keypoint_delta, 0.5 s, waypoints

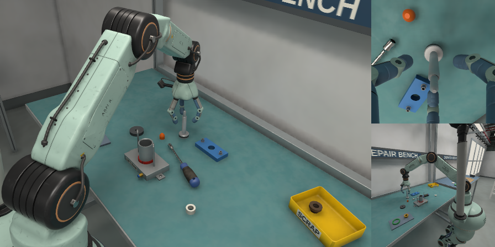R 13 642 1015, 0 100 0, 77 0 64, 62, tips 0 -39 147, 33 19 147, -34 19 147. Base. Camera 1591, 2 55 83, 100 -3 0

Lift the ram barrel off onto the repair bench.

R500472500496500496503500502t500499500i501500500m499501500
